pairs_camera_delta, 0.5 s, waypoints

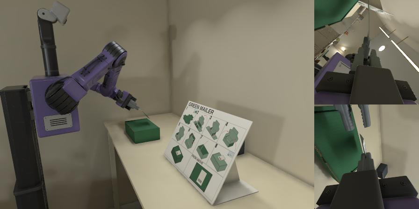R -125 18 1335, 76 51 40, 54 -84 5, 0. L -156 4 1411, 36 18 -92, 54 -84 5, 18. Base. Camera 476, -4 -98 -21

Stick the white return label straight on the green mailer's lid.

R: position x=+0 y=+0 z=+0 rotation rx=+0.0 ry=+0.0 rz=-0.1 grip=+1 | L: position x=+5 y=+7 z=+5 rotation rx=+3.0 ry=-5.0 rz=+7.9 grip=+13 | base forward=+0 left=+0 turn_left=+0.0
